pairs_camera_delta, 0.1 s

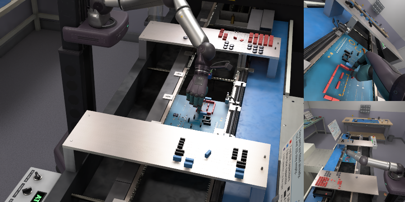R 193 32 1782, -4 87 49, -31 46 -83, 0, tips 15 40 125, 16 56 126, 7 44 66, -10 41 60, -21 40 54. Base. Camera 1196, 1 -82 -57

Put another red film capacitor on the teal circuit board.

position x=+2 y=+0 z=+0 thumb thumb_x=+1 thumb_y=+7 thumb_z=-3 index index_x=+1 index_y=-6 index_z=-2 middle middle_x=+0 middle_y=+0 middle_z=+0 ring ring_x=+0 ring_y=+0 ring_z=+0 little little_x=+0 little_y=+0 little_z=+0 | base forward=+0 left=+0 turn_left=+0.0
